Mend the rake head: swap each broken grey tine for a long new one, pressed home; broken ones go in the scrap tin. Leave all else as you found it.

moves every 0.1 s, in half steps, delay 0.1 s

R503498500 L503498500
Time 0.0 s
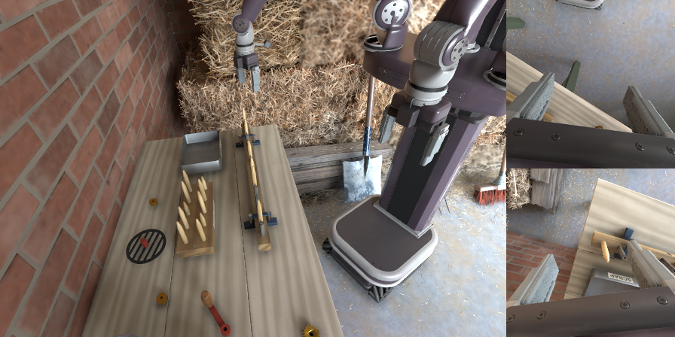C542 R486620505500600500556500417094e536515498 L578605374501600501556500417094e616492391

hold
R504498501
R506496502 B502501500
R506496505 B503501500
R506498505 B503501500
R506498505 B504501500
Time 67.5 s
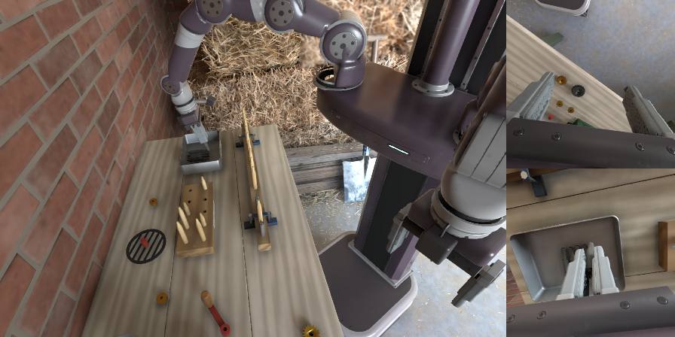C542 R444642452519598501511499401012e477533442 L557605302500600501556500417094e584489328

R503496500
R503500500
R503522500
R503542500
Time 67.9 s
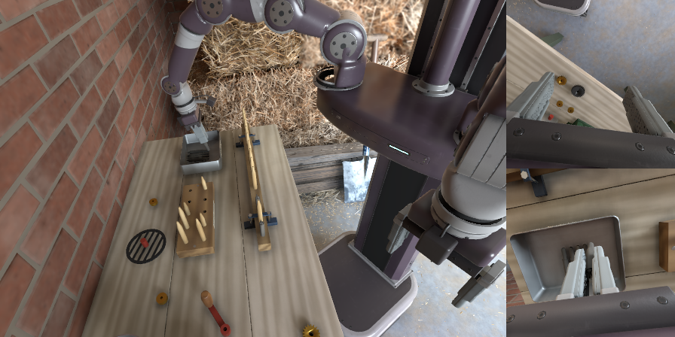C542 R444642451519598502511500401012e477534442 L557605302500600501556500417094e584489328

R503546500
R500538500502500501515
R503520500
R503504500
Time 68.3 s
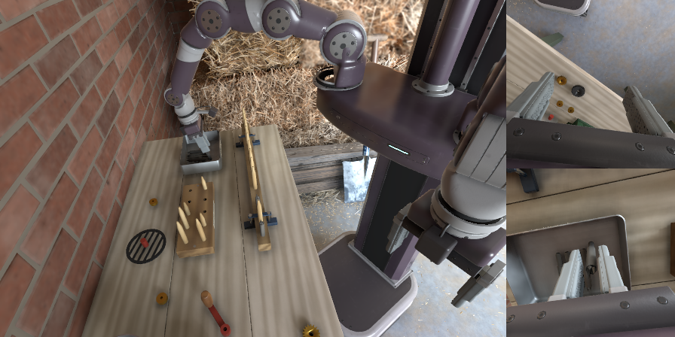C542 R444652452520598502511500401027e475542442 L557605302500600501556500417094e584489328

R503498500499500502500
hold
hold
R503498500
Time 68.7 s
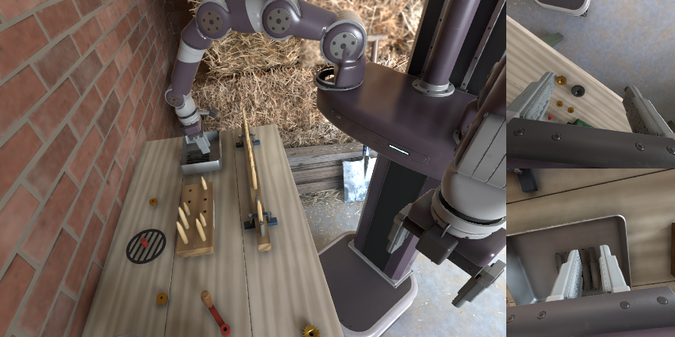C542 R444652452519598502511500401027e475542442 L557605302500600501556500417094e584489328

R506498492
R513496475
R520494455500500503500
R525492434500500507500
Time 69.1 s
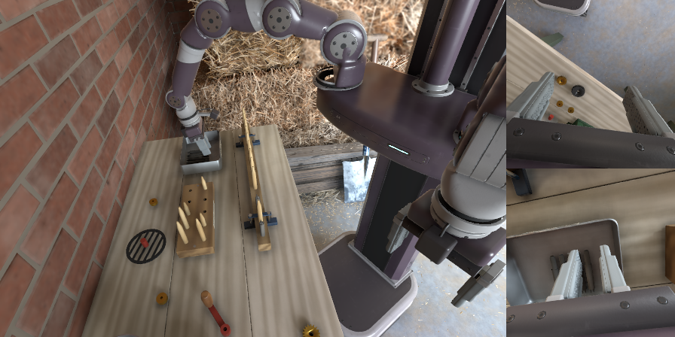C542 R445652449519598502511500401027e475541441 L557605302500600501556500417094e584489328

R531494419499500509500
R534496409499500509500
R536496403499500509500
R537496398499500509500
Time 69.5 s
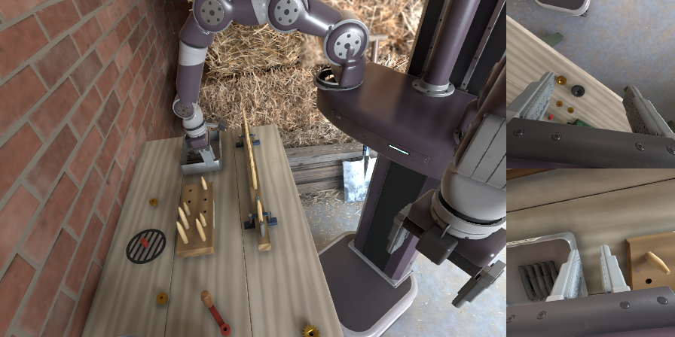C542 R451652432513599502511501401027e476535430 L557605302500600501556500417094e584489328

R535498397496500509500
R532498395496500509500
R529498395499500509500
R527500394497500508500
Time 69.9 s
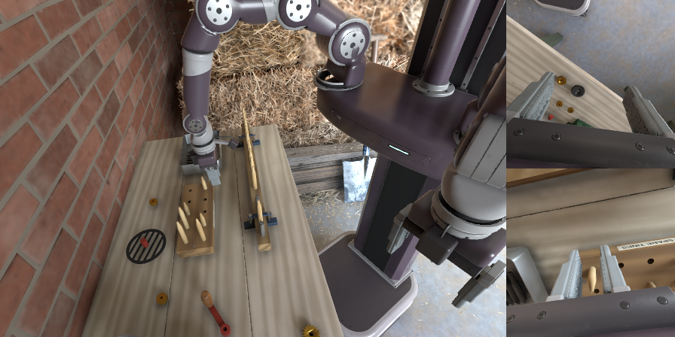C542 R457652408506600501511501401027e480531413 L557605302500600501556500417094e584489328

R523500393497500508500
R518498392
R516500393498500503500
R509502398
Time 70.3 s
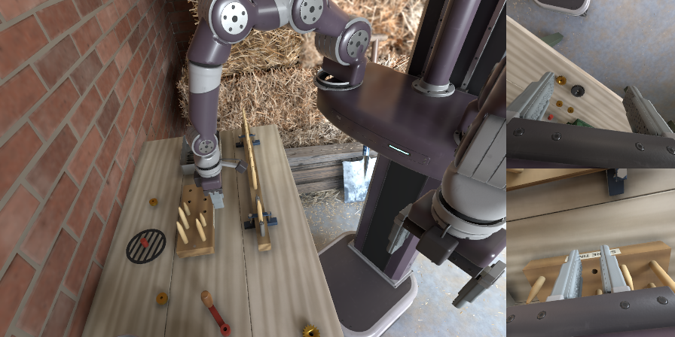C542 R462652385501600501511501401027e486531396 L558605302500600501556500417094e584489328

R501502407
R489504420
R477506439
R465506463
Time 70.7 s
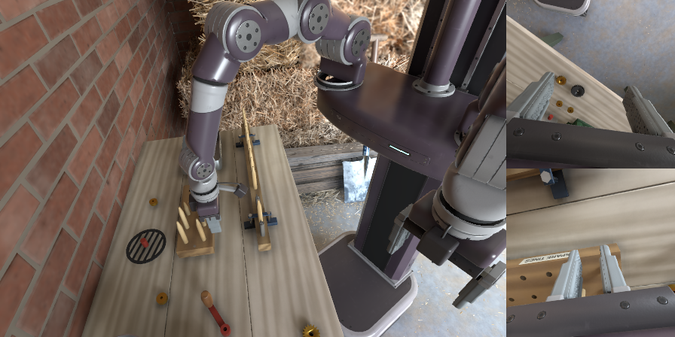C542 R462653364500600501511501401027e490536384 L558605301500600501556500417094e584489328

R462506480
R467506494
R477504501
hold
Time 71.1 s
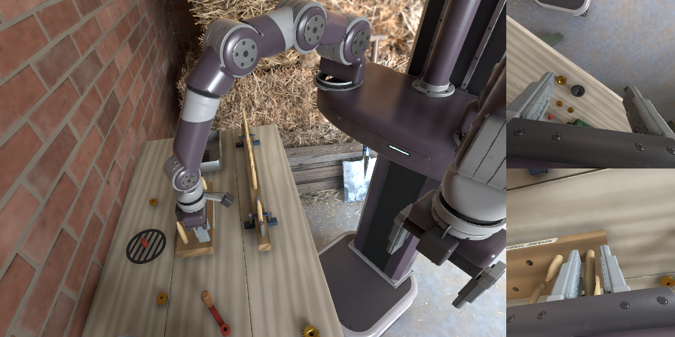C542 R453655358500600500511500401027e488542383 L557605302500600501556500417094e584489328

R499498502
R500498500500500500473
hold
hold
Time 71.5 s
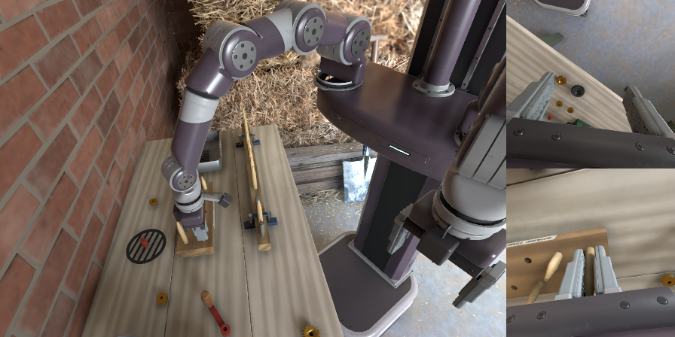C542 R453655358500600500511500401015e488543383 L558605302500600501556500417094e584489328

R502498501
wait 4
R499498502
hold
hold
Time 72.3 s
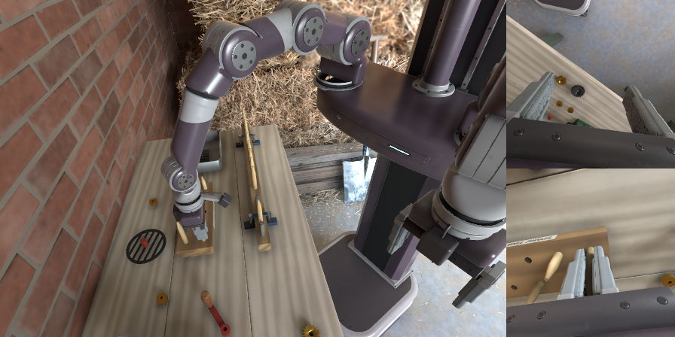C542 R452655359500600500511500401012e488543383 L558605302500600501556500417094e584489328

R500484500
R500466500
R502454501
R506450505
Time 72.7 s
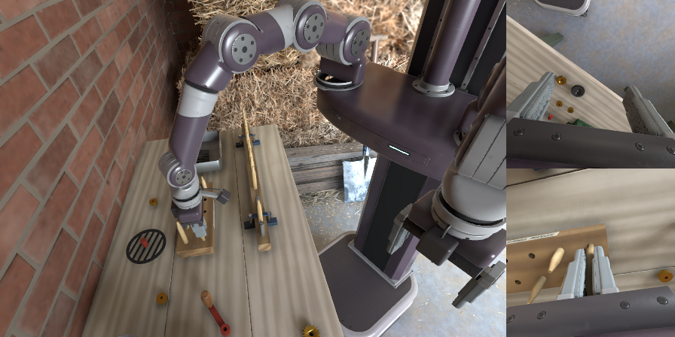C542 R452650359500600500511500401012e488541384 L557605302500600501556500417094e584489328

R522452518
R540458536
R556468555
R566478570
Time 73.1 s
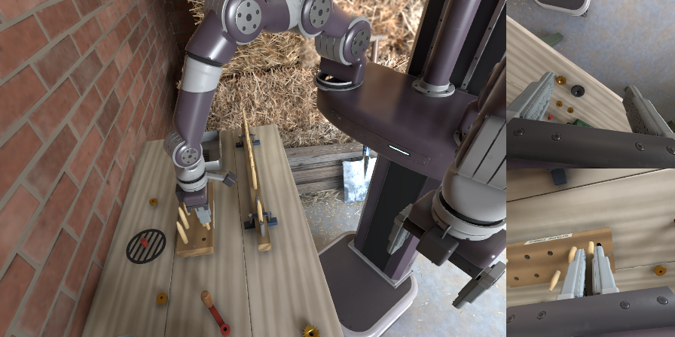C542 R458641364499600500511500401012e491529386 L558605301500600501556501417094e584489328

R571488576
R574498575
R572506571
R569510565e501486516 Le502500501
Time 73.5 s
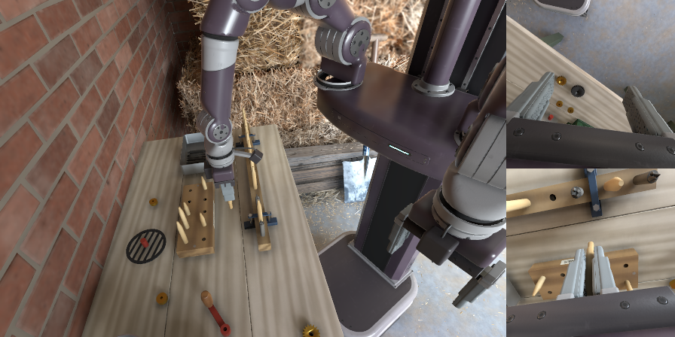C542 R474639380500600500511500401012e495518392 L558605302500600501556501417094e584489328

R563512553
R557510544
R545508530
R533504519e513504507 Le498500499
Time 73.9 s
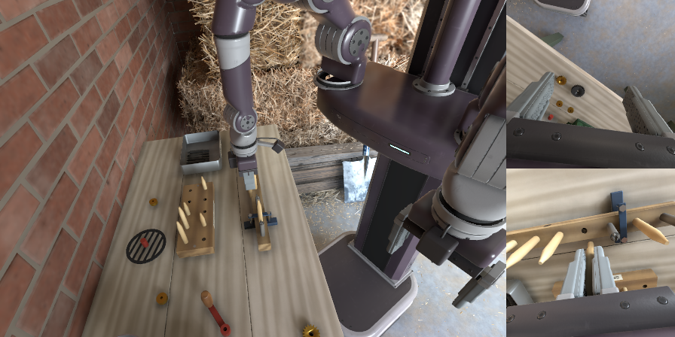C542 R486642389500600500511500401012e496516395 L557605302500600501556500417094e584489328

R517502510
hold
R500498500
hold
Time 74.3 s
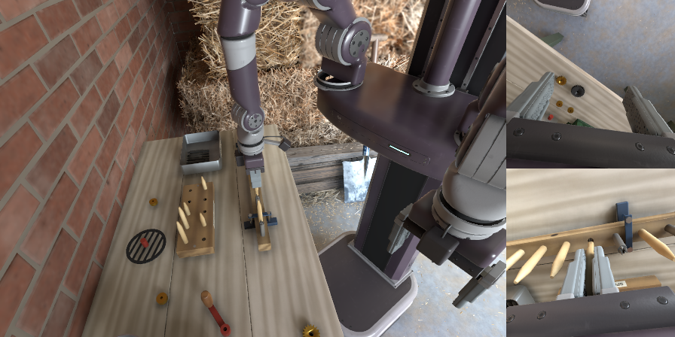C542 R490643392500600500511500401012e497517396 L558605302500600501556500417094e584489328

R502500501
R502508501
R502516501
R500518503
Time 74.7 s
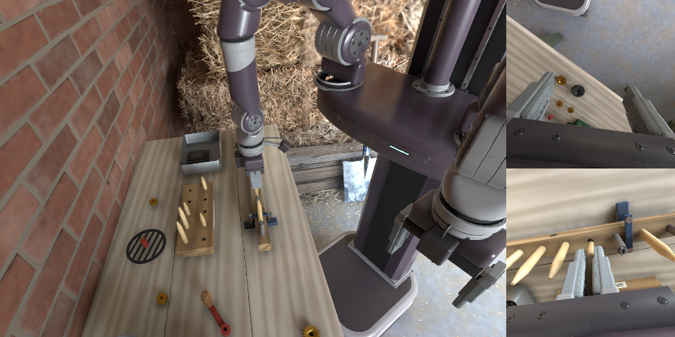C542 R490644392500600500511500401012e497517396 L558605302500600501556500417094e584489328

R499516502
R500508500
hold
hold
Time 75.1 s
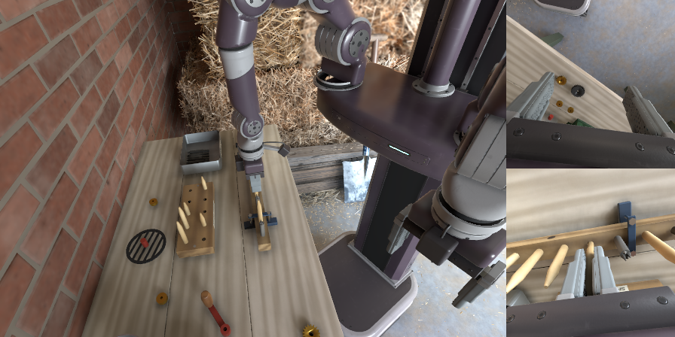C542 R490647392500600500511500401012e496521395 L557605302500600501556500417094e584489328

R502512501
R502526501
R502526501
R502520501
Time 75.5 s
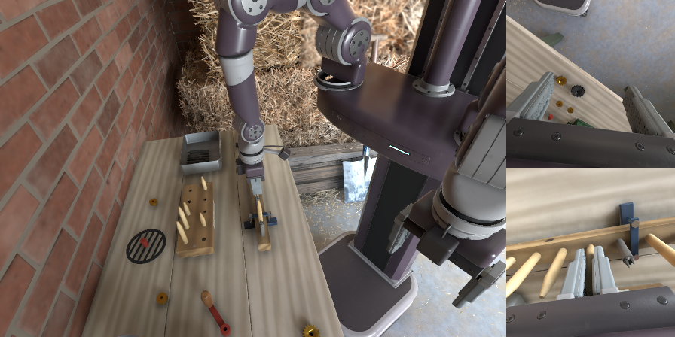C542 R490651392500600500511500401012e494524394 L558605302500600501556500417094e584489328

R502516501
R502510501
R500510500
hold
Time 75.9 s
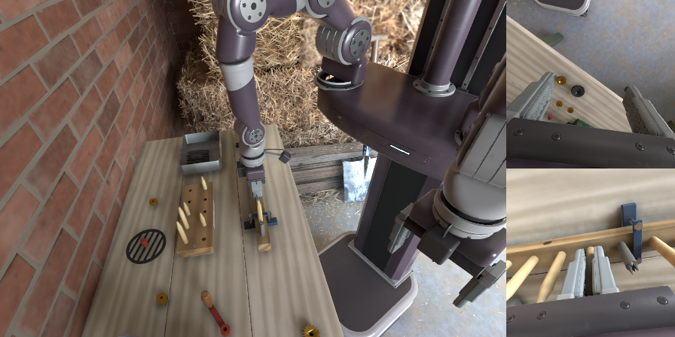C542 R490653392500600500511500401012e493527394 L558605302500600501556501417094e584489328

hold
R500502500
R500496500
hold
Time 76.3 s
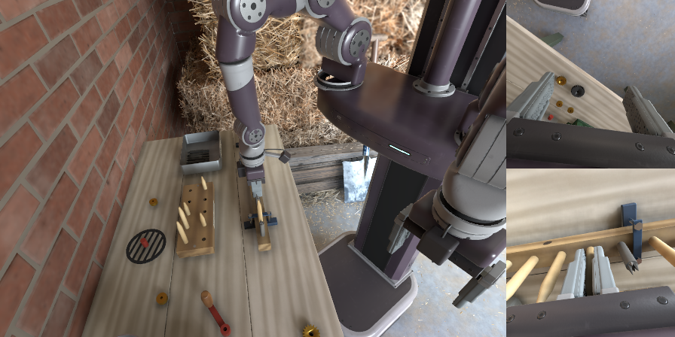C542 R490653392500600500511500401012e493527394 L558605302500600501556500417094e584489328

R501494498
hold
hold
R502498501
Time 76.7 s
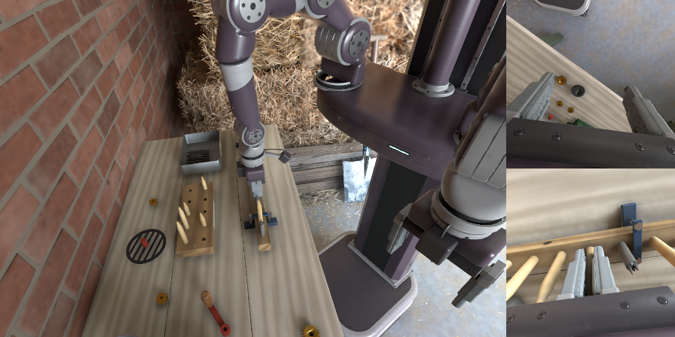C542 R490653392500600500511500401012e494526394 L557605302500600501556500417094e584489328

hold
hold
hold
R502498501500500500515
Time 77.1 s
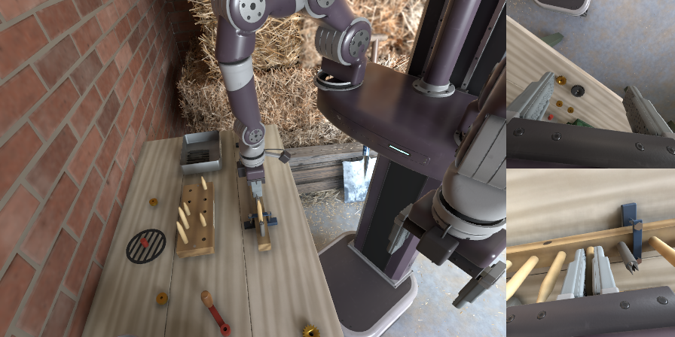C542 R490653392500600500511500401012e493526394 L558605302500600501556500417094e584489328

hold
hold
hold
R509496501
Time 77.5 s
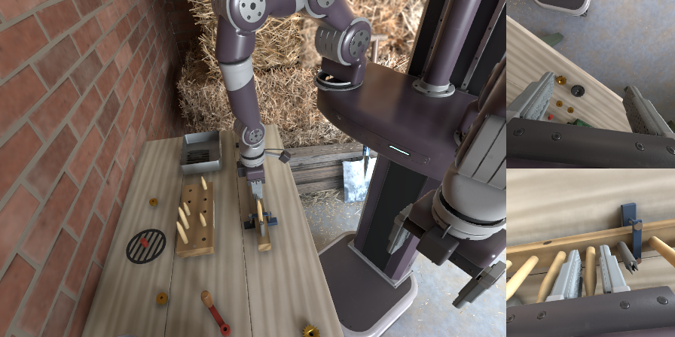C542 R490653392500600500511500401027e494526394 L558605302500600501556500417094e584489328

R525492506
R539488501
R547486487
R540488472
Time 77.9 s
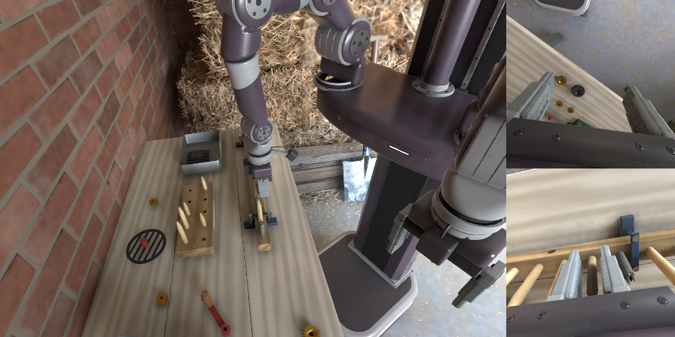C542 R496651392500600500511500401027e496525393 L558605302500600501556500417094e584489328

R520496458
R497504453
R473510463
R459512478
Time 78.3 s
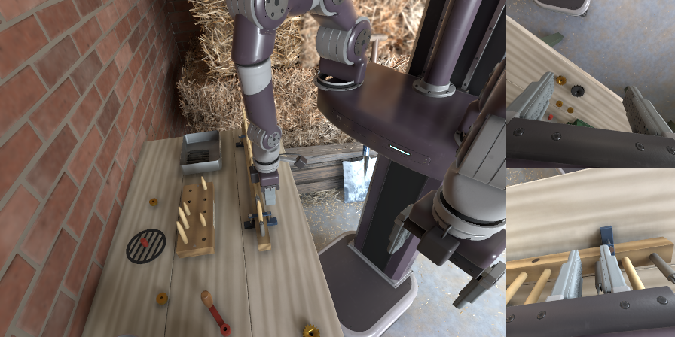C542 R499651382500600501511501401027e502524385 L558605301500600501556501417094e584489328

R464510491
R477506501
R490502503
hold
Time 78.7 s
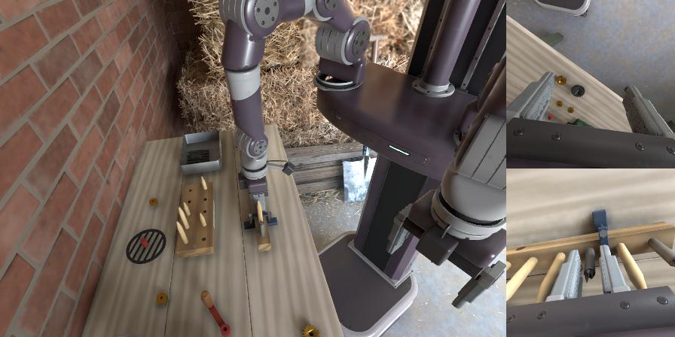C542 R492653381500600500511500401027e498527386 L557605302500600501556500417094e584489328

hold
R502500501500500500473
hold
hold
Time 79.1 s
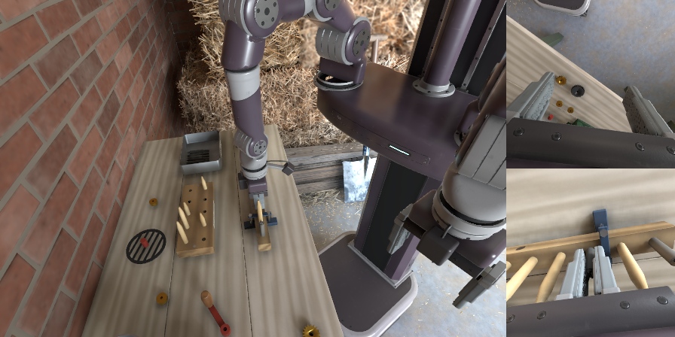C542 R492653381500600500511500401012e498527386 L558605302500600501556500417094e584489328

R500498500
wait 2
R500486500e510490507 Le498500499
R501472498e513476509
R500450500e510454510 Le498498499
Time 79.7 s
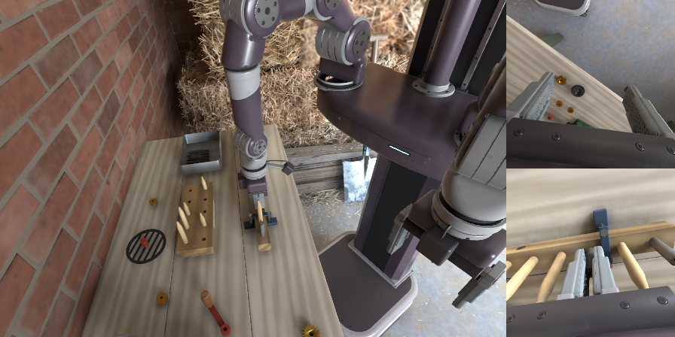C542 R492652381501600500511500401012e499527387 L557605302500600501556500417094e584489328

R492434501e513440517 Le502500501
R474436508e506446529 Le503502502
R453448520
R438464542
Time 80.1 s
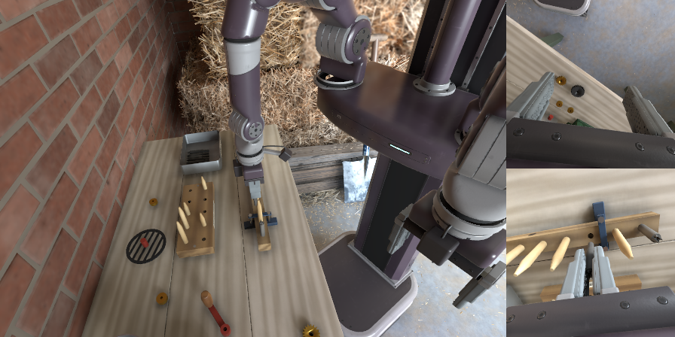C542 R490642381500600500512500401012e501515391 L558605302500600501556501417094e584489328

R432478564
R440496583
R451510595
R451516598
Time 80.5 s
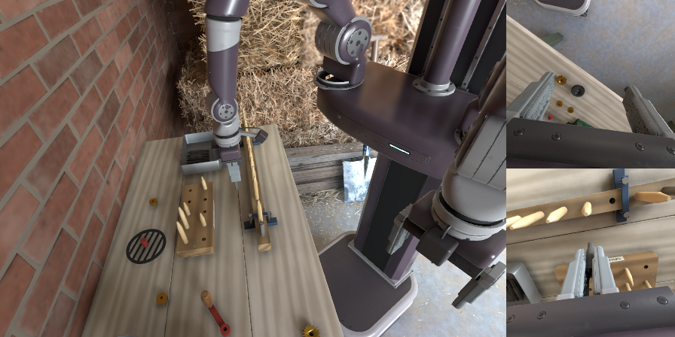C542 R476635392501600500512499401012e495512404 L557605301500600501556501417094e584489328

R450518597501500498500
R445516593501500496500
R440514590503500492500
R439512592504500488500
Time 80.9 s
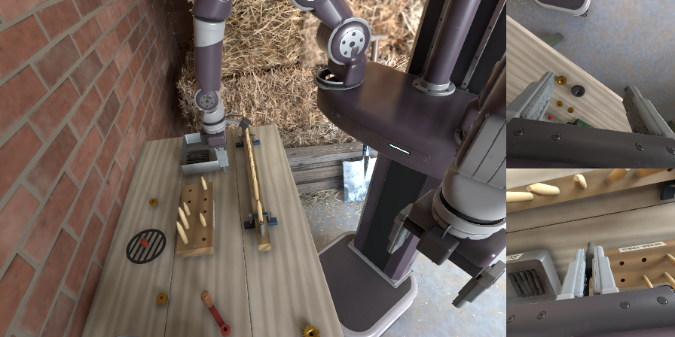C542 R464639415503600499511499401012e487517419 L558605302500600501556501417094e584489328

R440510590505500486500
R442508591505500486500
R447506590504500488500
R460504572503500490500
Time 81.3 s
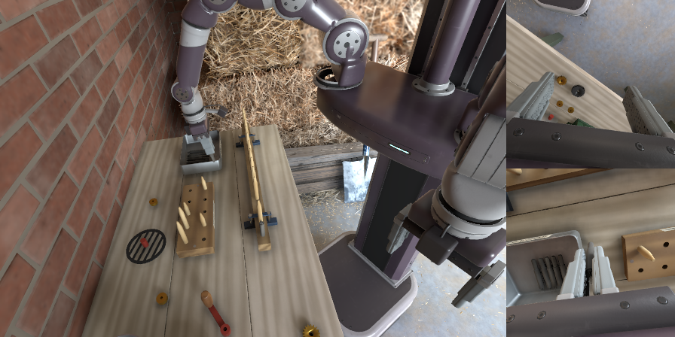C542 R450641436514599501511499401012e480526433 L557605302500600501556501417094e584489328

R477502550503500492500
R490500525
R498498506
hold
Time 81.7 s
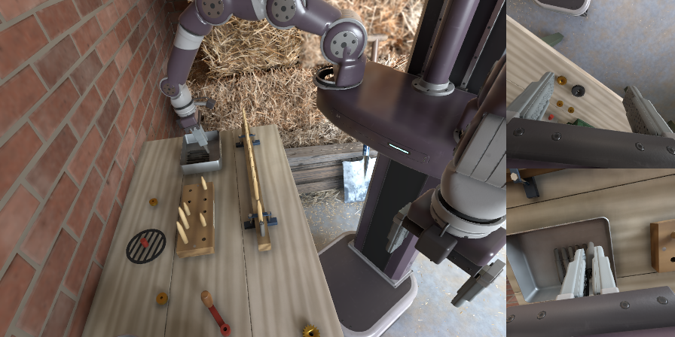C542 R444642447519598501511499401012e477533439 L557605302500600501556500417094e584489328

hold
hold
hold
R503522500
R503546500
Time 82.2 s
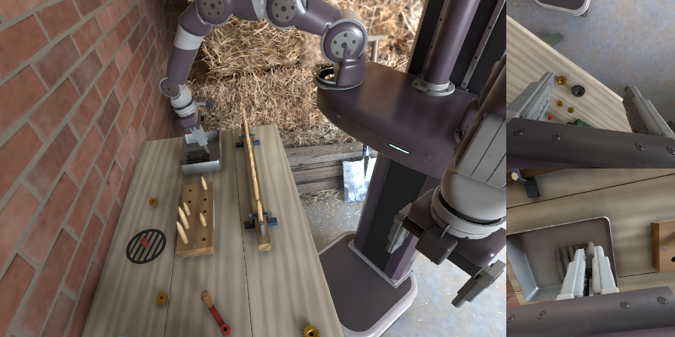C542 R444642447519598502511500401012e477533439 L557605302500600501556500417094e584489328

R503548500
R502538501500500503515
R503520500
R503504500
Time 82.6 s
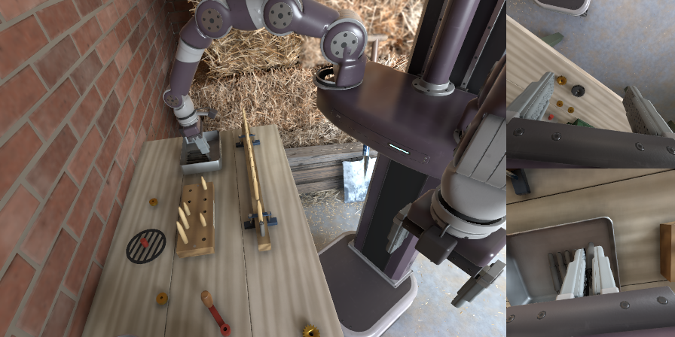C542 R444652448519598502511500401023e475541440 L557605302500600501556500417094e584489328

hold
R503498500500500500500
hold
hold
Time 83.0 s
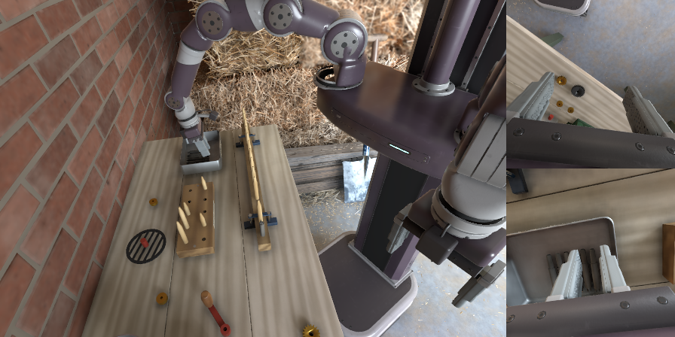C542 R444653447519598502511500401027e475542440 L557605302500600501556500417094e584489328

hold
R503484485
R506470467500500503500
R510456445500500507500
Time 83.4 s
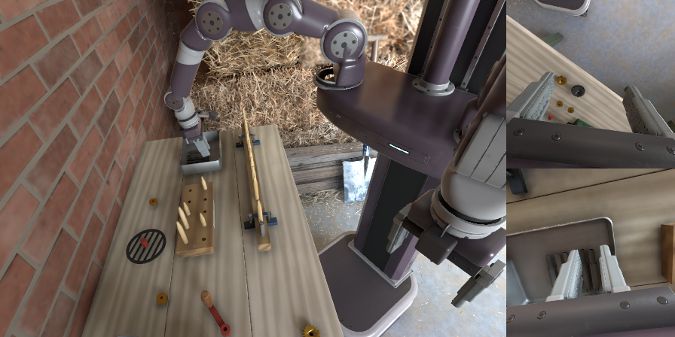C542 R444652446519598502511500401027e475541439 L557605302500600501556500417094e584489328

R514446426499500509500
R518440414499500509500
R517442408499500509500
R513448403497500508500
